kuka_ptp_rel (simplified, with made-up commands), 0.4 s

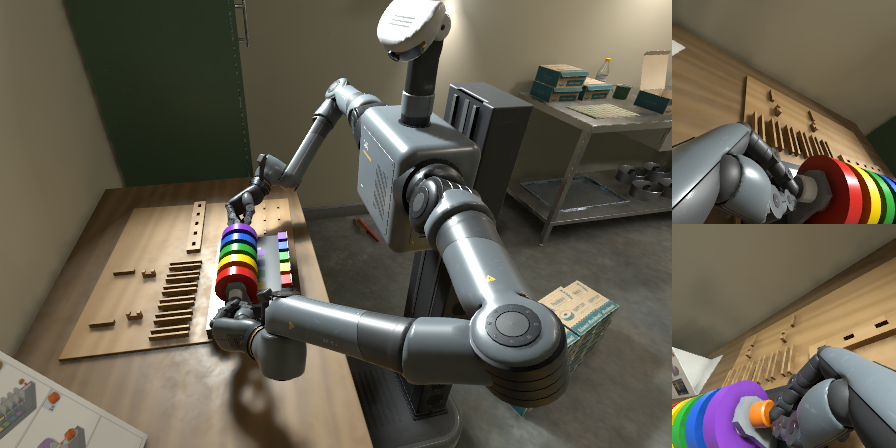R joints -10 92 -33 132 24 8 125, 436 -164 82, -3 94 -33, 96 -6 -27, 0, tips 14 39 123, 24 47 123, 6 51 124, -14 43 55. L joints 22 92 -44 130 139 -12 23, 454 133 82, -14 -93 -33, -96 6 26, 0, tips 15 -40 123, 24 -49 122, 6 -51 124, -14 -43 55. Torso joints 635. Base. Camera 394 718 673, -20 -80 -56, -97 23 2

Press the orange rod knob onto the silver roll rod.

R: PTP_REL {A1 3.54, A2 1.75, A3 -3.32, A4 2.02, A5 15.61, A6 -0.84, A7 -14.24}
R: SET_middle({middle_x 0.0, middle_y -1.0, middle_z -0.1})
R: SET_ring({ring_x 0.0, ring_y -1.5, ring_z 3.1})
L: PTP_REL {A1 -0.69, A2 -0.88, A3 0.02, A4 -0.52, A5 -0.77, A6 -0.03, A7 -0.22}
L: SET_ring({ring_x 0.0, ring_y 2.2, ring_z 3.8})
SET_torso({t1 5.5})
